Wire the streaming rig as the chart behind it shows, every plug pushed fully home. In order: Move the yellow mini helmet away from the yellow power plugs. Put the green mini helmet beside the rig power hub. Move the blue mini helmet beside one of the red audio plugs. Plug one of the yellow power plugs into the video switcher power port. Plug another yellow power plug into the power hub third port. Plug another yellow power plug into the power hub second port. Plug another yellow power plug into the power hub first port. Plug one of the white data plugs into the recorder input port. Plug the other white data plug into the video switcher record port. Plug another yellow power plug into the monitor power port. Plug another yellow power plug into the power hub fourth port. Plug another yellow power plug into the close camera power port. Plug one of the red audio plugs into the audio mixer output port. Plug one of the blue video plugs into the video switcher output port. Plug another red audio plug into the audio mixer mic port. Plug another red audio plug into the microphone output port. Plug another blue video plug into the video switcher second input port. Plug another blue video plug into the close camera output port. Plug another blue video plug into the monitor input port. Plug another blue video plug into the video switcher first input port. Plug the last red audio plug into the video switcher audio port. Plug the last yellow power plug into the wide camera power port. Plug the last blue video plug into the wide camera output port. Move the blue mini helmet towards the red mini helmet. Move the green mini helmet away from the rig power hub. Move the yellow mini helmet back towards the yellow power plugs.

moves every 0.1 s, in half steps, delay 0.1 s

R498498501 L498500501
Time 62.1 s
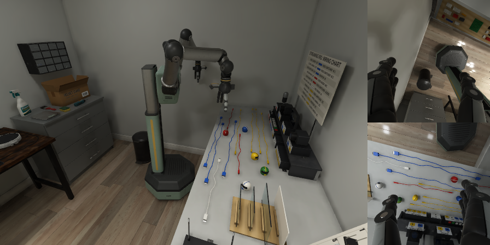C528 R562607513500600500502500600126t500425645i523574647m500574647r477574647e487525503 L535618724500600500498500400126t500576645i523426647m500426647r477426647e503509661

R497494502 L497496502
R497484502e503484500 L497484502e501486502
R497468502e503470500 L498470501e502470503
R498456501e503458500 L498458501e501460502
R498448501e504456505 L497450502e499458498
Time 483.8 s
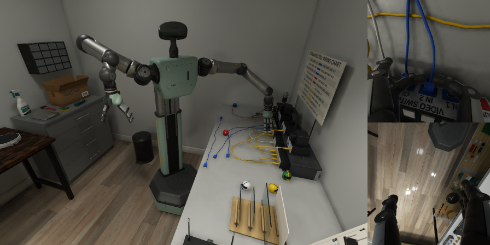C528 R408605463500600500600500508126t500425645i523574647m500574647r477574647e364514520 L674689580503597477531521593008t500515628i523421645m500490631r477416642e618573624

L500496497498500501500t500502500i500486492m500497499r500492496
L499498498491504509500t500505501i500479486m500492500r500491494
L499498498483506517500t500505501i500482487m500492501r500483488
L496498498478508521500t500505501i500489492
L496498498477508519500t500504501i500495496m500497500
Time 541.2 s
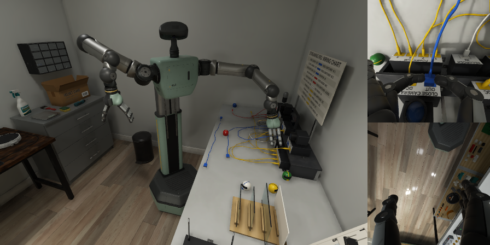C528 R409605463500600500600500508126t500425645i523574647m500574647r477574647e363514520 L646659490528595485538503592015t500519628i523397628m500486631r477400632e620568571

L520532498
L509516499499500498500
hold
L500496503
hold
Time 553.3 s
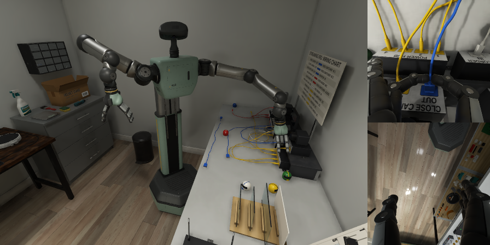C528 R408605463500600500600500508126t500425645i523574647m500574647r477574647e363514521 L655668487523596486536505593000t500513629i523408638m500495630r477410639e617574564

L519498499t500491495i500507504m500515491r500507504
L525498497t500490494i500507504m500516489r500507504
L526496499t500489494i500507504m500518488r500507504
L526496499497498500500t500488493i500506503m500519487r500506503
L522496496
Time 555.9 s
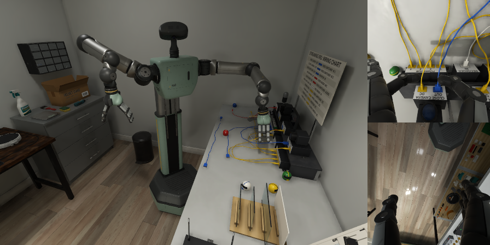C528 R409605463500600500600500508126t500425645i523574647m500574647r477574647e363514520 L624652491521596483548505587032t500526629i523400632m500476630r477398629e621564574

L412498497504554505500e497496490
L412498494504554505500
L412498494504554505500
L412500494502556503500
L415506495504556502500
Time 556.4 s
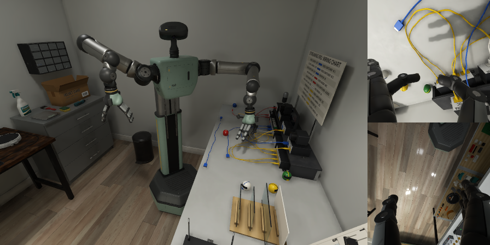C528 R409605463500600500600500508126t500425645i523574647m500574647r477574647e363514520 L599651489508597479585505553032t500526629i523400631m500476630r477398629e620563571

L415516495505556504500
L423534496505556504500
L436552497504554502500e484518460
L452566498503554500500e484534467
L466576500503552500500
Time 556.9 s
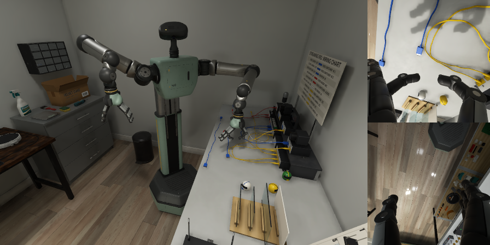C528 R408605463500600500600500508126t500425645i523574647m500574647r477574647e363514520 L577659488496598482600505502032t500526629i523400631m500476630r477398629e617567562

L480580502503540500500
L487574502501524502500
L488560504500510500500
L492546503
L496524501
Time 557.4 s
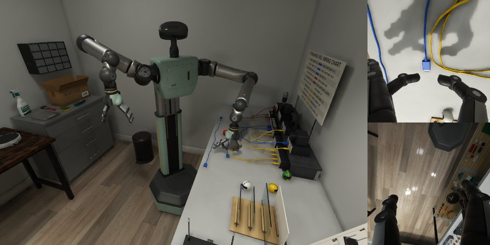C528 R409605463500600500600500508126t500425645i523574647m500574647r477574647e363514520 L570679487491599487596505471032t500526629i523400631m500476630r477398629e613578555

hold
hold
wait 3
L502498503
hold
hold
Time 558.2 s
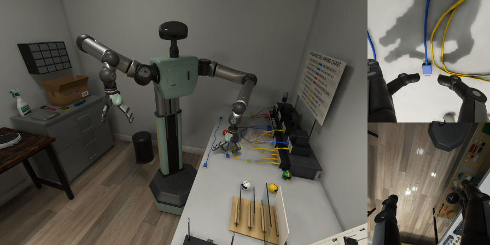C528 R408605463500600500600500508126t500425645i523574647m500574647r477574647e363514520 L570682487491599487596505472032t500526629i523400631m500476630r477398629e612579555

hold
L494508505500492500500
L486518508500482500500
L486526508500484500500
L489526505500488500500
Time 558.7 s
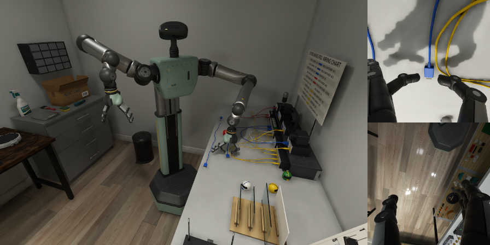C528 R408605463500600500600500508126t500425645i523574647m500574647r477574647e363514520 L568685488492599486598505480032t500526629i523400631m500476630r477398629e612581555

L494524505
L500518503
L503510510
L503504518
L504502522t500500501
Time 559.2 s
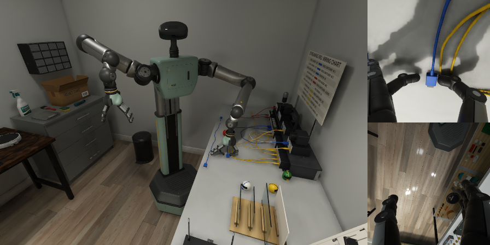C528 R408605463500600500600500508126t500425645i523574647m500574647r477574647e363514520 L567689489493599486598505483031t500525628i523400631m500476630r477398629e611585555

L502502520500500500500
L500498507
L498496494
L499502488t500501501e494496485
L500510493t500501501
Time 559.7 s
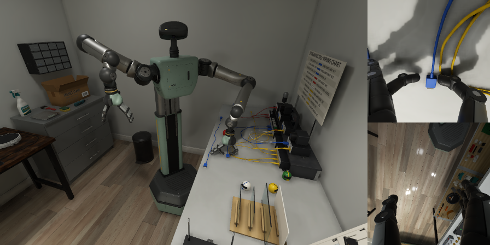C528 R409605463500600500600500508126t500425645i523574647m500574647r477574647e363514520 L567689490493599486598505483031t500525629i523400631m500476630r477398629e611585556

Lt500501502
hold
Lt500502503
hold
L497506500
L496502498t500503504
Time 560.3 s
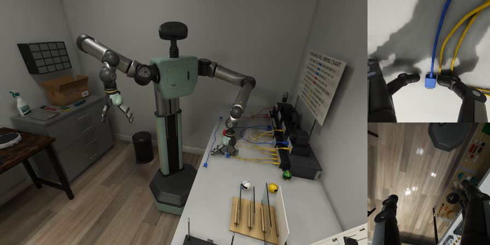C528 R408605463500600500600500508126t500425645i523574647m500574647r477574647e363514520 L568690490493599486599504484030t500524627i523400631m500476630r477398629e611584554

L496500495
L496504495t500503504
L499508498
hold
hold
Lt500498501i500497498m500503500
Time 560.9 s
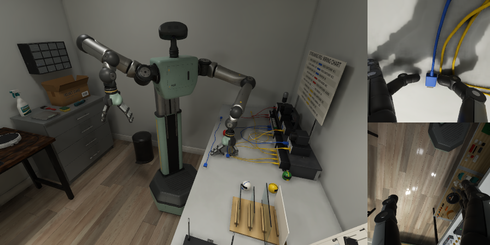C528 R408605463500600500600500508126t500425645i523574647m500574647r477574647e363514520 L567690489494599486599504484031t500525629i523400631m500476630r477398629e611584554

Lt500496500m500505500
hold
Lt500502501m500505500
Lm500505500
Lm500505500
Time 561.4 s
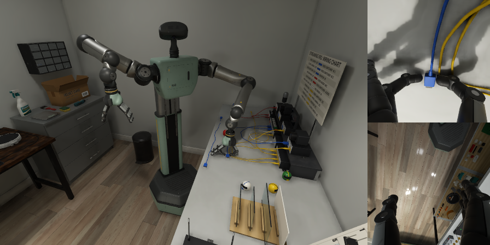C528 R409605463500600500600500508126t500425645i523574647m500574647r477574647e363514520 L568690489493599486599504484023t500523627i523398629m500482630r477398629e611584554

Lm500505500
Lm500505500
Lm500505500
Lm500502500
Lt500490498i500503502m500513492r500502502
Lt500482493i500506505m500524482r500505504
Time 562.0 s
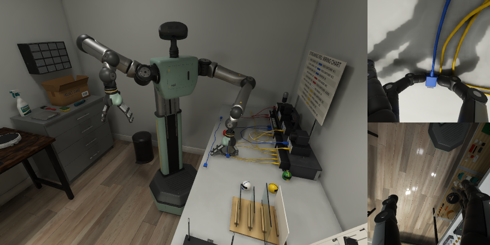C528 R408605463500600500600500508126t500425645i523574647m500574647r477574647e363514520 L567690489493599486599504483018t500524627i523397629m500488631r477398629e610584554

Lt500475487i500506505m500531471r500506505
Li500506505m500531472r500506505
L495500504i500506505m500532472r500506505
L495494504t500476487i500506505r500506505
L498484504t500476486i500507505m500534470r500507505
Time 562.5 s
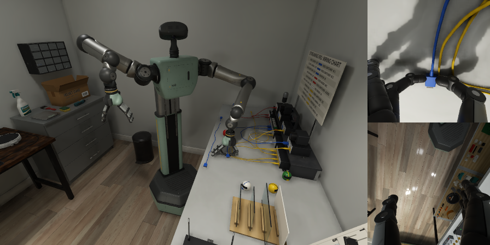C528 R409605463500600500600500508126t500425645i523574647m500574647r477574647e363514520 L567690489493599486599505483015t500521627i523404634m500489631r477404635e611584554

L501474502i500507505
L501464502
L498460501t500477485i500506503m500535468r500503502
L498468501
L501484502
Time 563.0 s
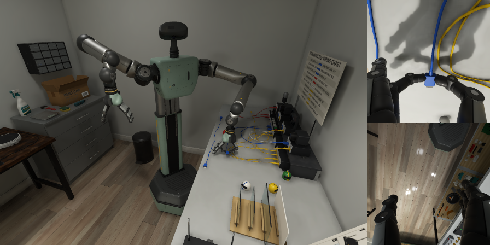C528 R408605463500600500600500508126t500425645i523574647m500574647r477574647e363514521 L567683489493599486598505483014t500520628i523412641m500488632r477411640e612581555

Li500505502
Li500506503
hold
Li500486492r500489492
Li500479486r500488491
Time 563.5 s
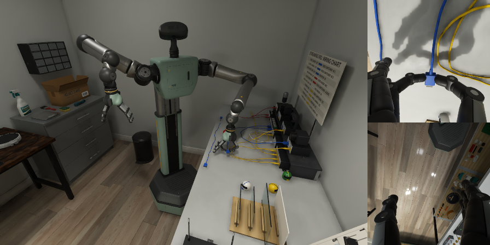C528 R408605463500600500600500508126t500425645i523574647m500574647r477574647e363514520 L567681489493599486598505483014t500520629i523420644m500488632r477413641e612580555

Li500479486r500488491
Li500487490r500490492
hold
hold
hold
